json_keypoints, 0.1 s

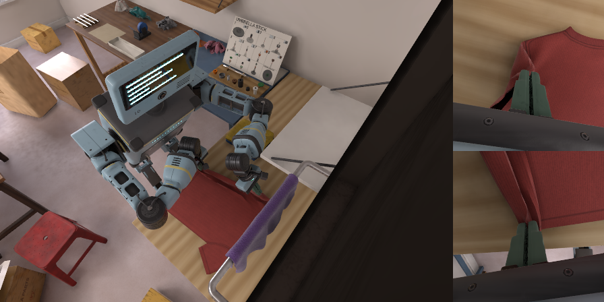R 288 46 825, -1 13 -99, 9 -99 -13, 2. L 593 106 883, 41 18 -89, 10 -98 -15, 2. Base. Camera 848 -311 1854, -42 40 -81, 73 68 -4
{"right": {"points": [288.2, 30.2, 943.4, 286.5, 57.2, 826.0, 288.6, 35.3, 823.0]}, "left": {"points": [543.3, 84.9, 990.1, 593.7, 95.4, 881.1, 591.5, 116.7, 884.3]}, "base": [0.0, 0.0, 0.000]}

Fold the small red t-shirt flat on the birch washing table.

{"right": {"points": [288.2, 30.2, 943.4, 286.5, 56.2, 825.8, 288.4, 36.4, 823.1]}, "left": {"points": [544.3, 82.8, 990.1, 594.5, 94.2, 881.2, 592.5, 113.8, 884.2]}, "base": [-0.2, 0.0, 0.000]}
